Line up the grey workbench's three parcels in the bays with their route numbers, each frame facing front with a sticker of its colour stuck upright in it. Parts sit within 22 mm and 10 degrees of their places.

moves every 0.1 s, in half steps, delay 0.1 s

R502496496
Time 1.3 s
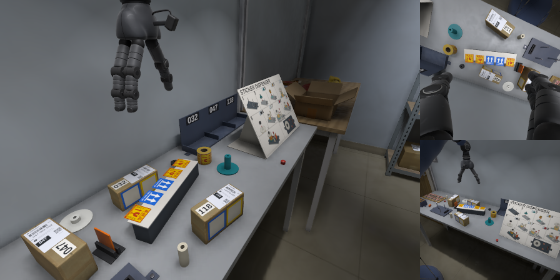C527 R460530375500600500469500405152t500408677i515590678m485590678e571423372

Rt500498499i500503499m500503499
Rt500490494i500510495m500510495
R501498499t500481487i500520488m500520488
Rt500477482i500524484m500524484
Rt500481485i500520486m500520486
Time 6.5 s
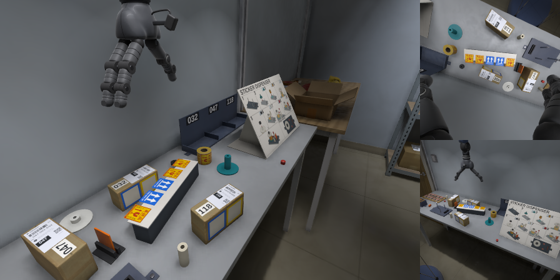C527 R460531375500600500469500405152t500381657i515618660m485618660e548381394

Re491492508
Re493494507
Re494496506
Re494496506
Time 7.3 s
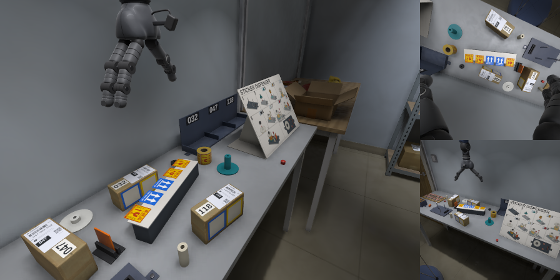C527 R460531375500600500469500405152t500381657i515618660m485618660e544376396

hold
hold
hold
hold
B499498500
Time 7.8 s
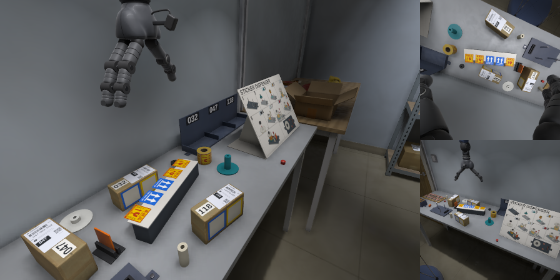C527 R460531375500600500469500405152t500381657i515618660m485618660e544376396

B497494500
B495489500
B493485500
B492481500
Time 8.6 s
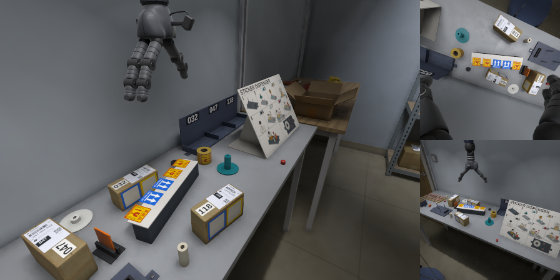C527 R469531385500600500469500405152t500381657i515618660m485618660e553376406

B484464501
B483461500
B482459500
B481458501
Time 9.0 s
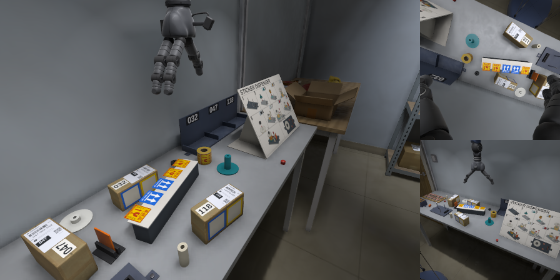C527 R480531398500600500469500405152t500381657i515618660m485618660e565376419

B480456501
B480455500
B480455500
B481456501
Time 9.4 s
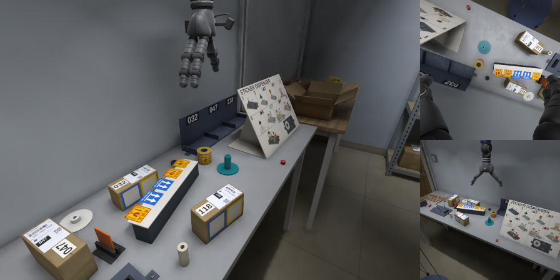C527 R494531413500600500469500405152t500381657i515618660m485618660e578376434

B481456501
B481457500
B481459500
B482461500
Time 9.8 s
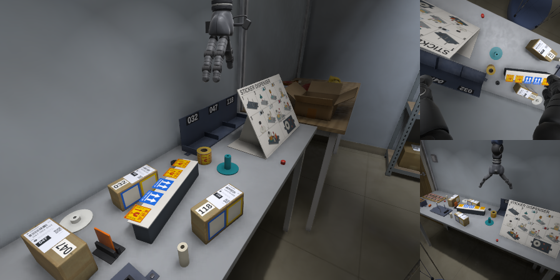C527 R508531429500600500469500405152t500381657i515618660m485618660e592376450

B484463501
B485466501
B486469500
B487472500
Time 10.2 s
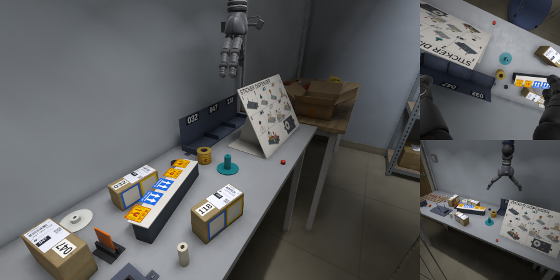C527 R520531442500600500469500405152t500381657i515618660m485618660e603376463

B489476500
B491480500
B493484500
B495488501
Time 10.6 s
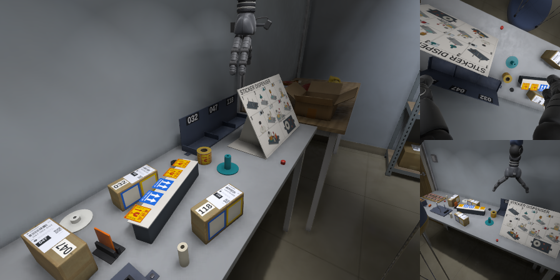C527 R528531451500600500469500405152t500381657i515618660m485618660e611376472

B497493501
hold
hold
hold
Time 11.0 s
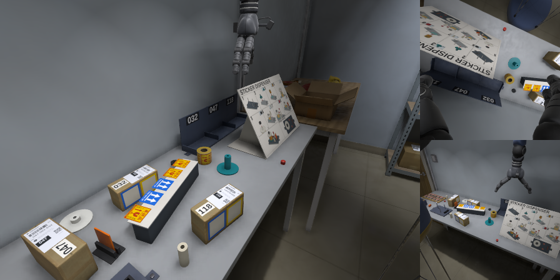C527 R530531453500600500469500405152t500381657i515618660m485618660e613376474

hold
hold
hold
hold
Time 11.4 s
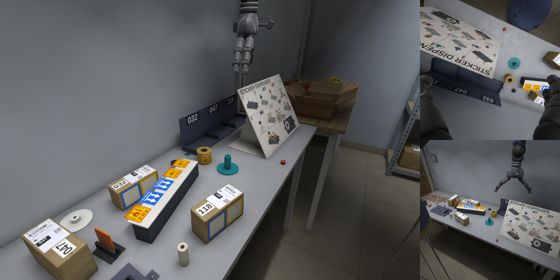C527 R530530453500600500469500405152t500381657i515618660m485618660e614376475

R500496497
R501494499
R504494502501502501500
R504494504
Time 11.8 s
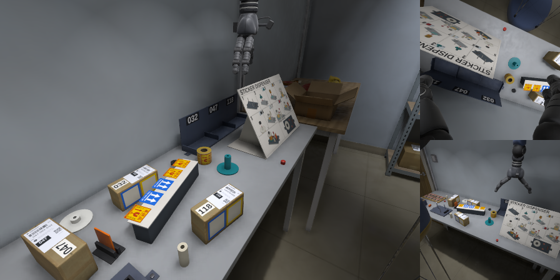C527 R530530454500600500469500405152t500381657i515618660m485618660e614376474

R504494507500504503500
R504494507
R505494509501504501500
R505492511501506501500e511502503
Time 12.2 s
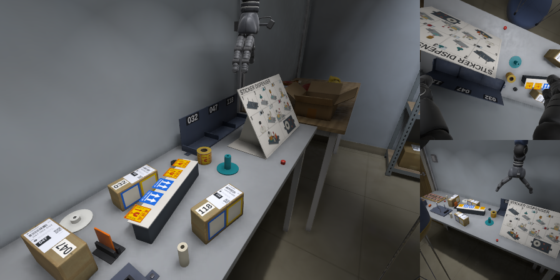C527 R531530455498600500467500406152t500381657i515618660m485618660e617377475

R505492511500506503500e517502503
R507492513500506503500
R508490514501506504500
R509490516501508504500
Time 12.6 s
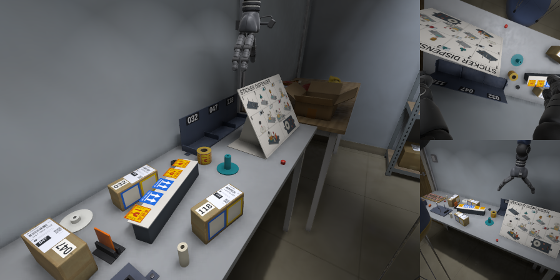C527 R532529459497600501463499407152t500381657i515618660m485618660e621377476

R511492517500508503500e522506506
R509492519500508503500e521504505
R508492517501508504500e527510508
R511492517501510504500e529512508
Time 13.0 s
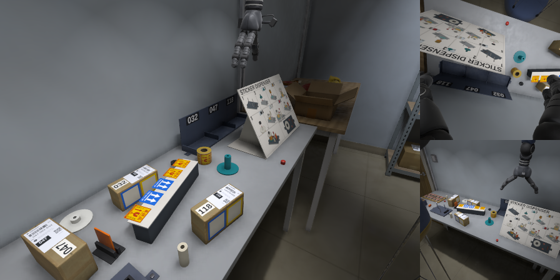C527 R533527463494600501458498409152t500381657i515618660m485618660e627377477

R512492519500510506500e531512507
R512492522500510506500
R512492522500510506500
R512494522498510504500
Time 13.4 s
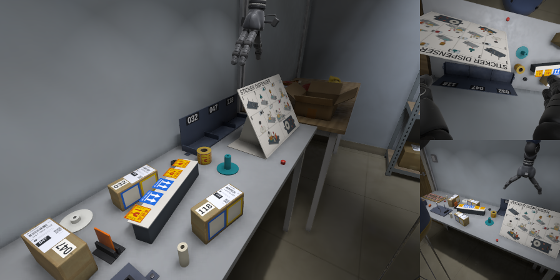C527 R535526468490599501451496413152t500381657i515618660m485618660e634379478

R511496520498512504500e532516508
R512496519500512506500e534516507
R512496519500512506500e538520508
R512498519498512507500e538524508
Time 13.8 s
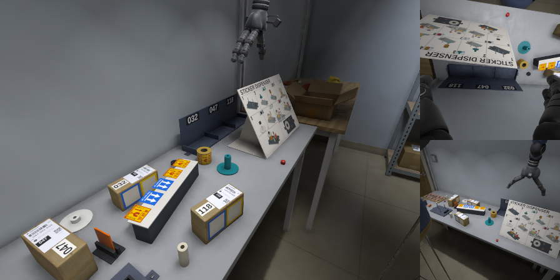C527 R538526474486599501444493418152t500381657i515618660m485618660e643382479

R512500519498512507500
R514500517497512506500
R512502516497512506500
R510502513498512507500
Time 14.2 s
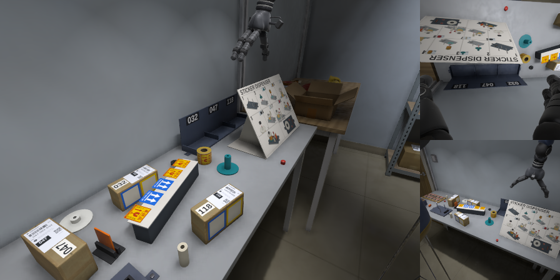C527 R541526478482598501437489423152t500381657i515618660m485618660e651387481

R510506513498514507500
R510506510496514507500
R508508509496512507500
R507510507496512507500
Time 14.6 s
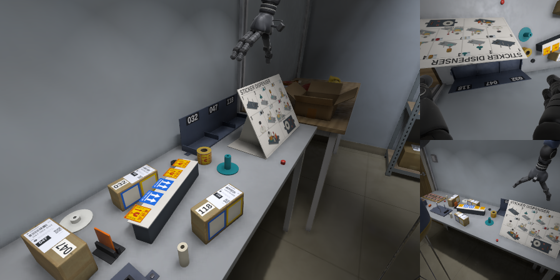C527 R542528482476597500430483430152t500381657i515618660m485618660e660394482

R504512504496512507500e532548508
R500512503496512507500e529552508
R499514501493512507500e528548506
R499516499493512507500e525550506
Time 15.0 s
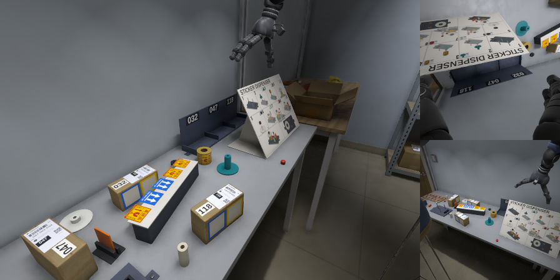C527 R543531484471596499425477438152t500381657i515618660m485618660e667402483

R496516496494510508500e525556506
R493518493494510508500e521554505
R488518490493510507500e514558506
R485518487493510507500e511560506
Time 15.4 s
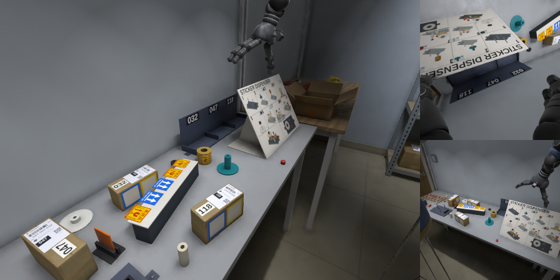C527 R542536484466594496422469446152t500381657i515618660m485618660e672413484

R482518484493510507500e510554505
R479520481491510508500e506558503
R475520480491508508500e504554504
R472518477493508507500e496554504
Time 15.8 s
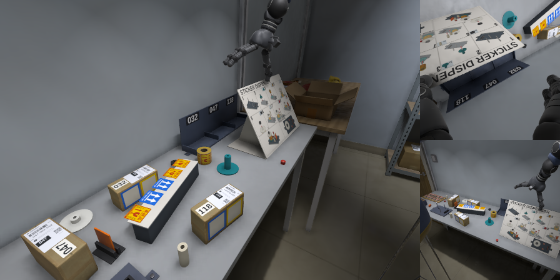C527 R537541481460592493420462454152t500381657i515618660m485618660e674425485

R471520472491508505500e493556504
R465520469490506507500
R461516471491506508500t500502501
R459518465491506508500e486550502
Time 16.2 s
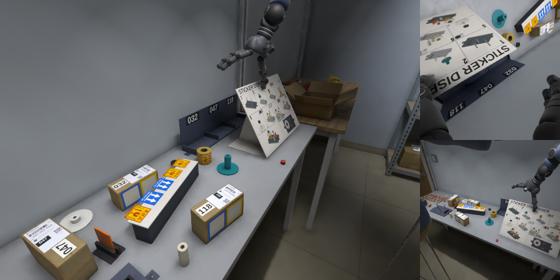C527 R530545476456589489419455462152t500379655i515618660m485618660e673438486

R456516462491504508500t500503502e480542502
R447512456490502510500e474546502
R446514452490502510500t500504503e472546502
R448512453491502508500e470544501
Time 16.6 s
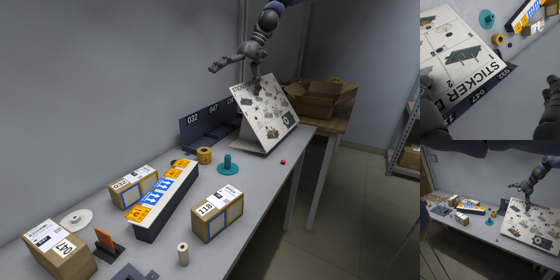C527 R521549469451586485420449468152t500379655i515618660m485618660e668450487

R446506452491502508500t500504503e467538501
R446506449491500508500t500504503e465536500
R443502449491500508500e462534500
R443500446491500508500t500504503e460534499
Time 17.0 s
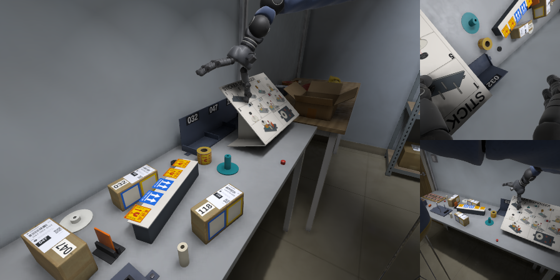C527 R509551458448583481422444472152t500381656i515618660m485618660e659459487

R442498445493500507500e458530499
R442496445493498507500e456530497
R442492442494498508500t500502502e453524497
R442492439496498507500e451524497
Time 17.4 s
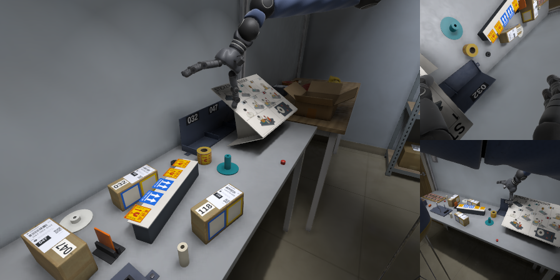C527 R495551447445580476424440476152t500382657i515618660m485618660e648467487

R444490438494496506500t500498499e446522496
R445490439496496504500e446518496
R447492438497496503500e439516494
R449496435499496501500t500499499e435514493
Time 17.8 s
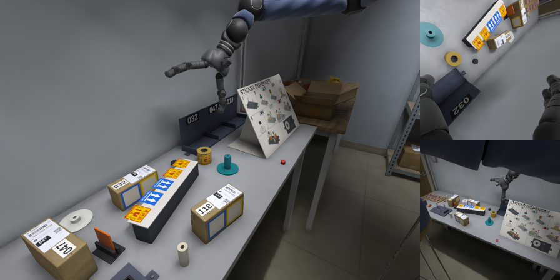C527 R482550434443577472426437476152t500382658i515618660m485618660e636472486

R452500435500494500500t500499499e432514490
R455506432504494499500e428512488
R458512432506492497500e423510485
R459518431506492494500e421506484
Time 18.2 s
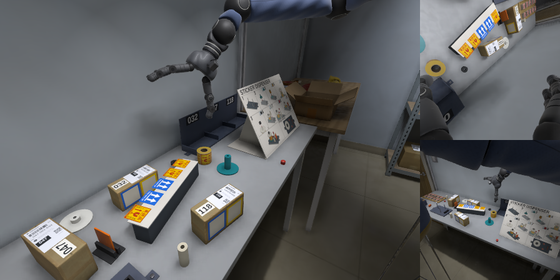C527 R471551421444577470427437473152t500381657i515618660m485618660e620475484

R464522433509490495500e418504481
R468522434510490493500e420502479
R472524438513490493500e417498477
R473522443513490493500e419492475
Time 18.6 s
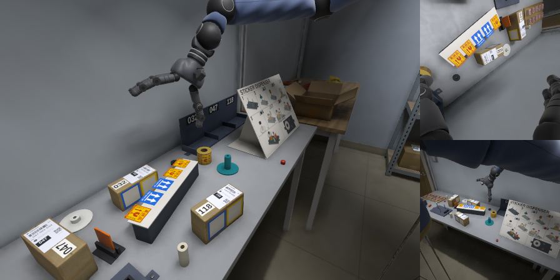C527 R462557406450581470427442464152t500381657i515618660m485618660e602476480

R476522446514490495500e422492472
R477520450516488493500e424488472
R479518454516488493500e423482471
R480512458517490495500e429480471
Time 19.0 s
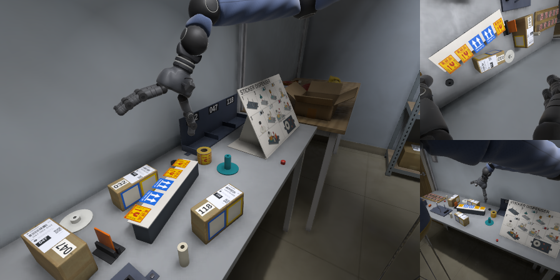C527 R456563395456586475428450452152t500381657i515618660m485618660e584473475

R481510463518490496500e429476468
R481508466518490496500e430474467
R480506470518490496500e436478467
R482504475518492496500e439474467
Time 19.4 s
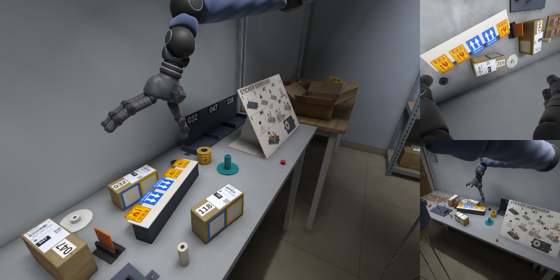C527 R452566387461591483431459441152t500381657i515618660m485618660e569468468

R482502478520492498500e441470467
R482498481520490498500e444470467
R482496484518492499500e447468467
R483496488518492499500e450472465
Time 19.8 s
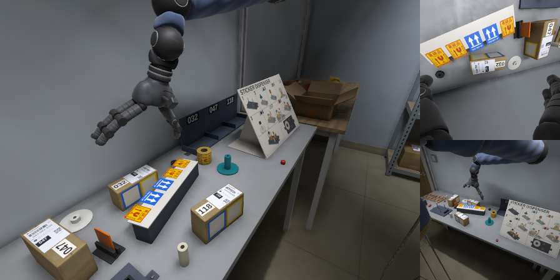C527 R447567383464593493435469431152t500381657i515618660m485618660e555461461

R483492491518492499500e454472466
R483492494518494499500e457468469
R482490495518494499500e457470466
R482486495517494500500e461470468
